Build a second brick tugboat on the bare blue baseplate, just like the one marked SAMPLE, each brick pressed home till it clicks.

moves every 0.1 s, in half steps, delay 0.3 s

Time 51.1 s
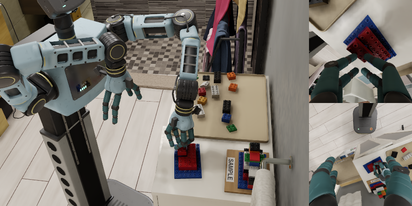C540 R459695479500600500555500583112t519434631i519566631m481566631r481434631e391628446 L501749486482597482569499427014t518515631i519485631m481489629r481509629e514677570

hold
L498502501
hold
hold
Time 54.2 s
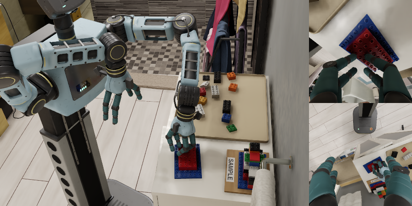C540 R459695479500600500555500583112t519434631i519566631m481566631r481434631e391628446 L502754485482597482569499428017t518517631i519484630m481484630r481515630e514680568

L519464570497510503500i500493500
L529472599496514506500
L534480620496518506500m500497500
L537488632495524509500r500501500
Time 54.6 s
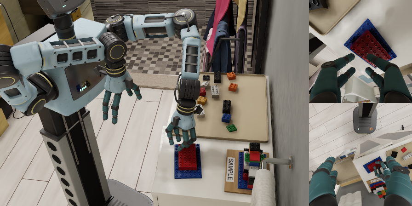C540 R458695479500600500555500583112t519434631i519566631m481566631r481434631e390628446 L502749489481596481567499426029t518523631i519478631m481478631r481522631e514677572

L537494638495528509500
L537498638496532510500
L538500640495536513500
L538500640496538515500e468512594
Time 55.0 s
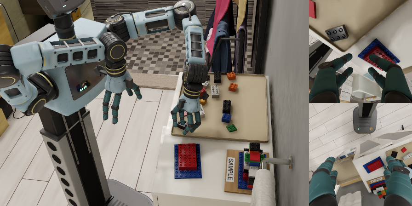C540 R459695479500600500555500583112t519434631i519566631m481566631r481434631e390628446 L508745507476595480559499420036t518526631i519474631m481474631r481526631e515677590

L538500640496540515500
L537500638497538514500
L537500638497536514500
L537502638499534513500
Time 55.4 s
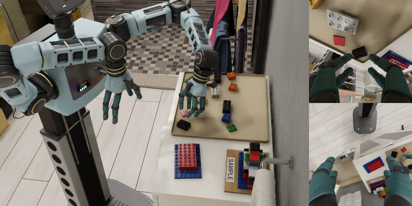C540 R459695479500600500555500583112t519434631i519566631m481566631r481434631e390628446 L514745529466592483543499410036t518526631i519474631m481474631r481526631e510680609

L537504637498530512500
L533506629500526511500
L531510617501522508500
L525516598501518506500
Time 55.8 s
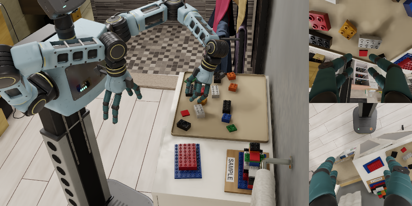C540 R459695479500600500555500583112t519434631i519566631m481566631r481434631e390628446 L520745551456589488525499403036t518526631i519474631m481474631r481526631e504682620

L520522576502514506500
L512526554502510504500
L506524530e501498497
L502518514
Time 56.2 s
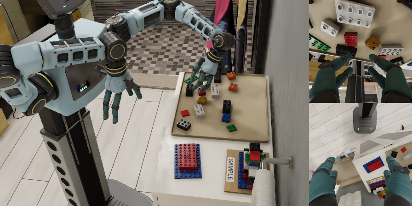C540 R459695480500600500555500583112t519434631i519566631m481566631r481434631e390628446 L525747570451587493514499401036t518526631i519474631m481474631r481526631e500684627

L498510505
hold
hold
hold
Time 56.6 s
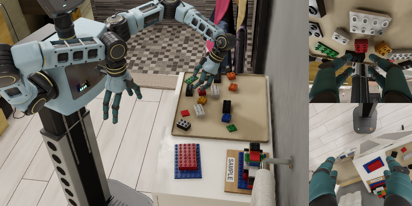C540 R459695479500600500555500583112t519434631i519566631m481566631r481434631e391628446 L526751575450586495510500401036t518526631i519474631m481474631r481526631e499684628

hold
hold
hold
L497498497
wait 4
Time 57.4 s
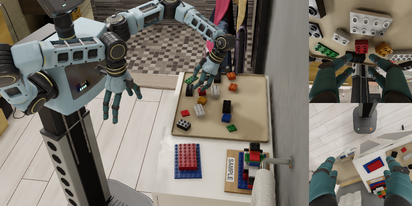C540 R459695479500600500555500583112t519434631i519566631m481566631r481434631e391628446 L526751575450586495510500401036t518526631i519474631m481474631r481526631e499684628

L498508496502498499500
L499518494502496499500
L500526496
L498530496
L499524498
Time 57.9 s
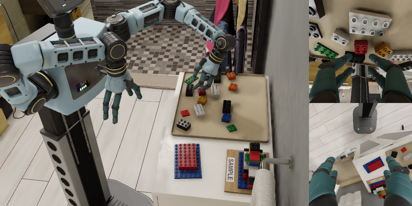C540 R459695480500600500555500583112t519434631i519566631m481566631r481434631e391628446 L526752575450586495511500401036t518526631i519474631m481474631r481526631e499684628

Lt500495500i500506500m500504500r500495500
L497508499
Lt500495500i500506500m500504500r500495500
Lt500499500i500501500m500504500r500495500
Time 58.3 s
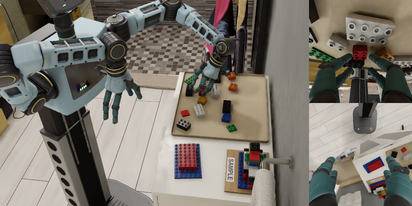C540 R459695479500600500555500583112t519434631i519566631m481566631r481434631e391628446 L527756574450586495512501401036t518526631i519474631m481474631r481526631e500685626

Lm500504500r500495500
Lm500504500r500495500
Lm500504500r500495500
Lm500504500r500495500
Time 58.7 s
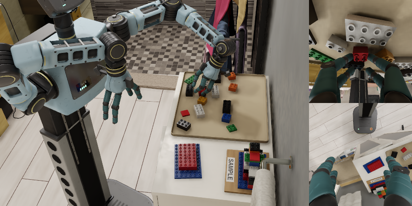C540 R459695479500600500555500583112t519434631i519566631m481566631r481434631e391628446 L527757574450587495512501401029t518522631i519477632m481479631r481520631e500685626

Lm500504500r500495500
Lm500504500r500495500
Lm500504500
Lm500504500
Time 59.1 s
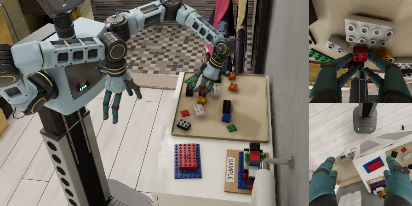C540 R459695479500600500555500583112t519434631i519566631m481566631r481434631e391628446 L527757574450587495512501401029t518523631i519477632m481484631r481514631e500685626

Lt500498500i500503499m500501500
Lt500486495i500522492m500517492r500482491
Lt500474488i500539479m500532478r500466477
Lt500467481i500547467m500538468r500462466
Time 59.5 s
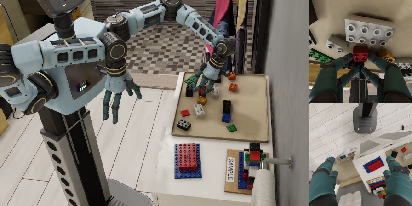C540 R459695479500600500555500583112t519434631i519566631m481566631r481434631e391628446 L527757574450587495512501401029t518523631i519477632m481488631r481510631e500685626

Lt500468483i500547467r500465469
L498494501i500548466r500465468
L496482502r500465469
L497466499500498500500
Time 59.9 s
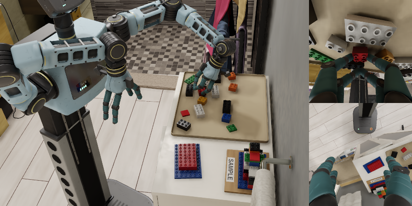C540 R459695479500600500555500583112t519434631i519566631m481566631r481434631e391628446 L527757574450587495512501401024t518519630i519479631m481494628r481503628e500685626

L496450495500492500500
L494444481500484500500
L489446459500476500500
L484454426500468500500
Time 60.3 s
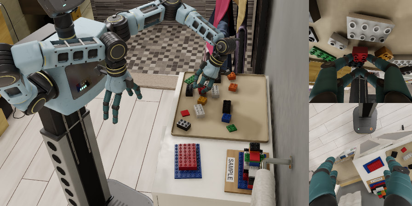C540 R459695480500600500555500583112t519434631i519566631m481566631r481434631e391628446 L527754574450587494512501401024t518519630i519479631m481494628r481503628e500685627

L478464396500460500500
L474474374500454500500
L471482360500450500500e528488458
L471490356498450501500e532486452
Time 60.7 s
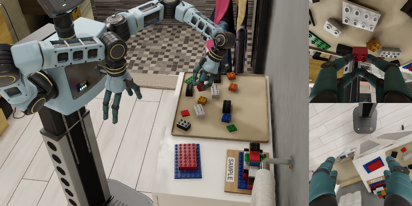C540 R459695480500600500555500583112t519434631i519566631m481566631r481434631e391628446 L526746567452587488526501403024t518519630i519479631m481494628r481503628e499684627

L468494355498448501500
L468498355498448501500
L468498353498448501500
L470498352498448501500
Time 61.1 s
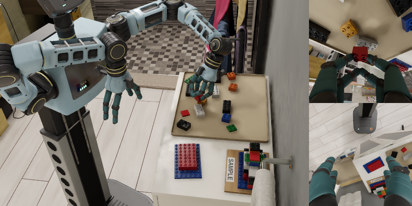C540 R459695479500600500555500583112t519434631i519566631m481566631r481434631e391627446 L522744545457587476550501413024t518519630i519479631m481494628r481503628e504682622

L470498352497448499500
L470498352497448499500e530482407
L468498353497448499500e526480402
L468498353499448498500e521476391
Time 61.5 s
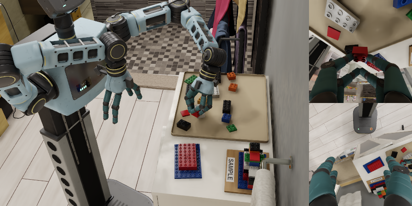C540 R459695479500600500555500583112t519434631i519566631m481566631r481434631e391628446 L518744521465587465572502431024t518519630i519479631m481494628r481503628e509681611

L468498353499448498500e514476381
L468498353497448499500e507478378
L470500352497448499500e496476369
L471506360497450499500e486478371
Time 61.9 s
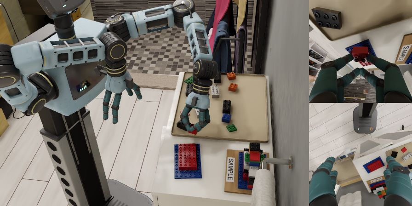C540 R459695479500600500555500583112t519434631i519566631m481566631r481434631e391628446 L514744497476587457589502454024t518519630i519479631m481494628r481503628e514678596

L474508372497456499500e478484372
L476514393497464499500
L481520415497472499500
L486524443497480499500
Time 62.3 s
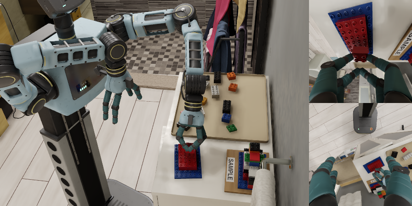C540 R459695479500600500555500583112t519434631i519566631m481566631r481434631e391628446 L510744474489587452598502480024t518519630i519479631m481494628r481503628e514674576

L493526468
L496520486
L498512496499498498500
hold
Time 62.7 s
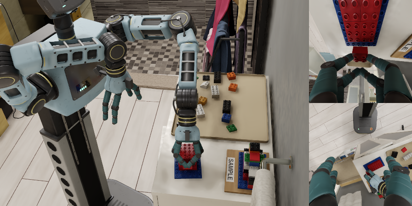C540 R458695479500600500555500583112t519434631i519566631m481566631r481434631e391628446 L508747460496587451600502495024t518519630i519479631m481494628r481503628e511673561

hold
hold
hold
hold
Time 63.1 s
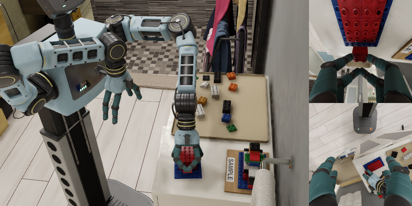C540 R459695479500600500555500583112t519434631i519566631m481566631r481434631e391628446 L508749459497587450600501496024t518519630i519479631m481494628r481503628e510674558

Lt501470485
L500500504
hold
Li499548465
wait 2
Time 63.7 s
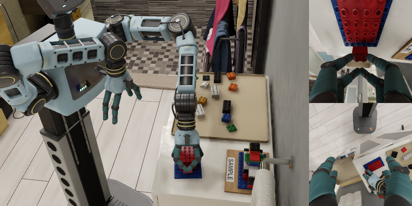C540 R458695479500600500555500583112t519434631i519566631m481566631r481434631e390628446 L508750459497587450600501496024t519519630i519479631m481494628r481503628e510674558

L502502504498502501500
L502508504495504504500
L502514504
L500520504
L497522503
L497520503
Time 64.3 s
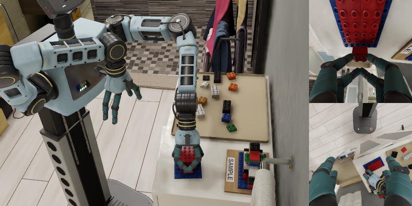C540 R458695479500600500555500583112t519434631i519566631m481566631r481434631e391628446 L508750460496586450600502495024t519519630i519479631m481494628r481503628e510675559

L498514505
L498510505
hold
hold
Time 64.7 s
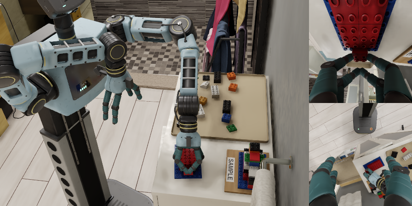C540 R459695479500600500555500583112t519434631i519566631m481566631r481434631e391628446 L508754460495586449600503494024t519519630i519479631m481494628r481503628e511678559

hold
hold
hold
hold
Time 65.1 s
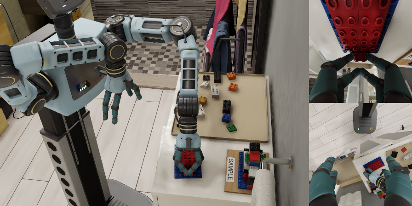C540 R459695479500600500555500583112t519434631i519566631m481566631r481434631e391628446 L508755460495586449600503495024t519519630i519479631m481494628r481503628e511678559

hold
L498498501502500499500
L498500501
L498502501
L498504501
L498510501
L498514501
L497520499
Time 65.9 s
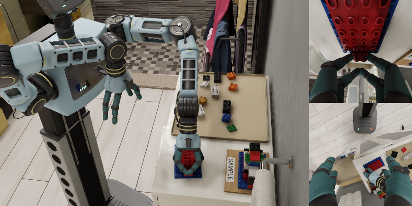C540 R458695479500600500555500583112t519434631i519566631m481566631r481434631e391628446 L508755460495586449600503494024t519519630i519479631m481494628r481503628e511678559

L497526497
L497526497
Lt500469483i500547467
hold
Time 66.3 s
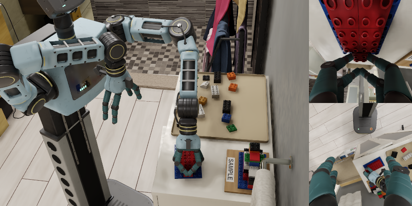C540 R458695479500600500555500583112t519434631i519566631m481566631r481434631e391628446 L508756460495586449600503494024t519519630i519479631m481494628r481503628e511679558

hold
L498510501t500483494i500527488m500520488r500480487
L499500503t500500501i500501500m500500501r500500499
L499498503t500502500i500498500m500498500r500502500
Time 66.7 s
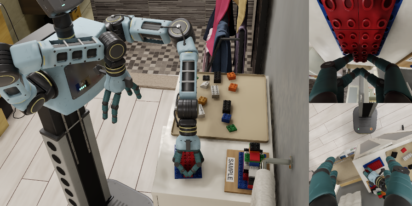C540 R458695480500600500555500583112t519434631i519566631m481566631r481434631e391628446 L508757460495586449600502495024t519519630i519479631m481494628r481503628e510680558

Lt500504500i500496500m500496500r500504500
Lt500508500i500493500m500486501r500513501
L497496503t500509501i500493500m500484502r500518502
L497486503t500504501i500497500m500486502r500516502
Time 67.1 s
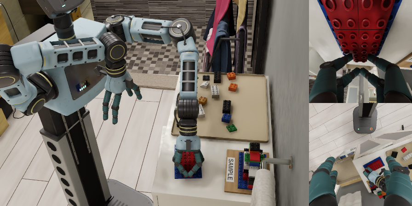C540 R459695479500600500555500583112t519434631i519566631m481566631r481434631e391628446 L508757460495586450600503495028t519521630i519477631m481492629r481506629e510679558

L499478503t500499501i500501500r500510501
L501466506m500495500r500506501
L502458514502502499500m500497500
L509458537504502498500
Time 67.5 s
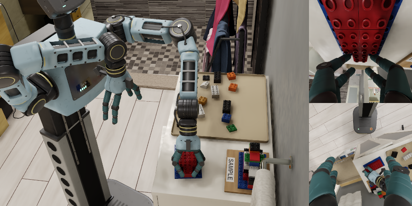C540 R458695479500600500555500583112t519434631i519566631m481566631r481434631e390628446 L508757460495586449600503495043t519530631i519471631m481478630r481521630e511679559

L518462562506502498500
L527474593506502499500r500501500
L533482614509502501500
L538490630511502500500e512480606
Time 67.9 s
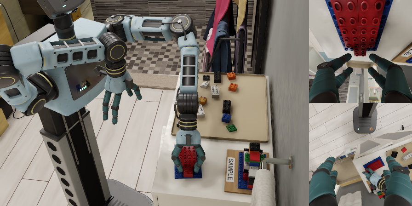C540 R459695479500600500555500583112t519434631i519566631m481566631r481434631e390628446 L509751462495586450600502494039t519527631i519472631m481473631r481526631e511676561

L538494636513502499500
L538496636513504499500
L538498636515504500500
L539500638517504499500
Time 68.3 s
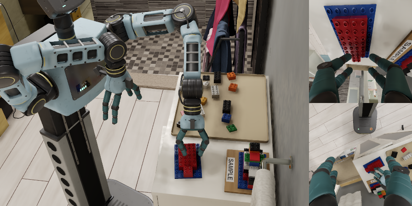C540 R458695479500600500555500583112t519434631i519566631m481566631r481434631e390628446 L513748476495588453600502493038t519527631i519472631m481473631r481527631e514672576

L541500637519504498500
L541500637521504498500
L540500635521506498500
L538500636523506497500
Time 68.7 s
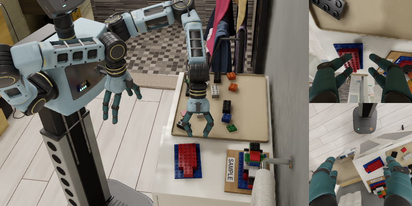C540 R459695479500600500555500583112t519434631i519566631m481566631r481434631e391628446 L520747500495591460600502492038t519527631i519472631m481473631r481527631e513671594

L538500636523506497500
L539500638524504496500
L539500638524504496500
L539500638523504497500e460530569
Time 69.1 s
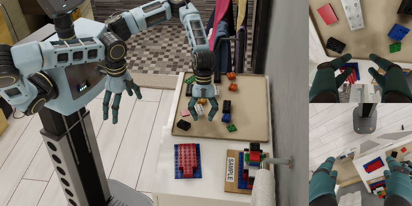C540 R459695479500600500555500583112t519434631i519566631m481566631r481434631e391628446 L527747522496595469599501489038t519527631i519472631m481473631r481527631e509673609

L540500635523504497500e461534562
L541500637521504498500
L539500638518504497500
L539500638516504497500
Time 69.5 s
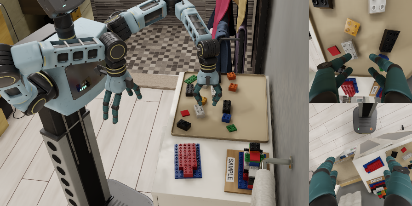C540 R459695479500600500555500583112t519434631i519566631m481566631r481434631e391628446 L533747544497598481599501487038t519527631i519472631m481473631r481527631e503676622

L539500638516504497500
L538502636514502498500
L539504631514502496500
L535510622
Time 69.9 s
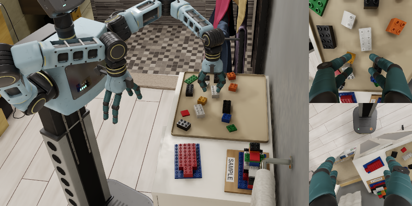C540 R459695479500600500555500583112t519434631i519566631m481566631r481434631e391628446 L540747566498599490599500485038t519527631i519472631m481473631r481527631e495682632

L530514607510502498500
L523520586
L517524565
L508526540506500498500
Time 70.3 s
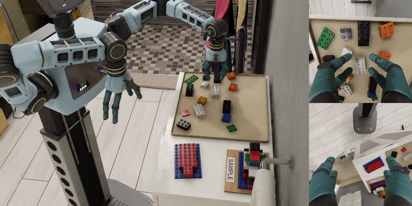C540 R459695480500600500555500583112t519434631i519566631m481566631r481434631e391628446 L546748584499600496599500484038t519527631i519472631m481473631r481527631e488685638

L502522521504500498500
L499514509
hold
hold
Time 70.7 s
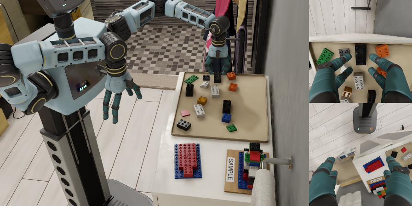C540 R459695480500600500555500583112t519434631i519566631m481566631r481434631e391628446 L550752599499600499599501483038t519527631i519472631m481473631r481527631e486687640

hold
hold
hold
hold
